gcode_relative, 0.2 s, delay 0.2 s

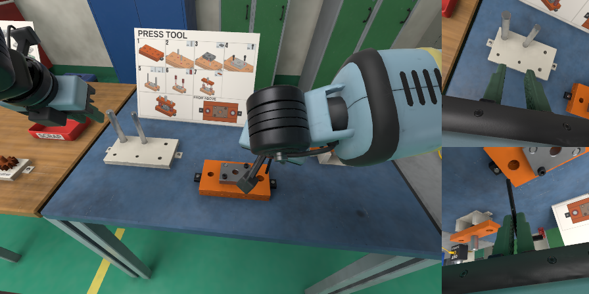R 506 -70 137, 56 -17 -81, 29 96 0, 6. L 493 322 207, 54 8 -84, 15 -99 0, 28. Base. Head 7 46. Camera 196 9 456, 69 8 -72, 12 -99 0

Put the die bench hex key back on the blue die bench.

T1 G91 G1 X-7.8 Y-11.8 Z-5.5 A3.3 B5.0 C-15.7 S0.0
